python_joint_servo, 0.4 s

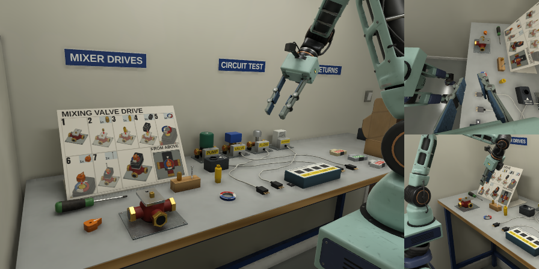R joints -12 19 -51 100 40 95 26, 415 -62 299, -2 58 -81, 96 25 16, 36. Torso joints 394. Base. Camera -137 567 401, 82 -53 -23, -54 -84 3
arm.servo_j([-0.210, 0.331, -0.897, 1.746, 0.699, 1.662, 0.446])
arm.gripper.move(0.036)
torso.move(0.394)
base.move(0.000, 0.000, 0.000)

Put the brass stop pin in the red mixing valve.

arm.servo_j([-0.300, 0.534, -0.709, 1.422, 0.536, 1.727, 0.227])
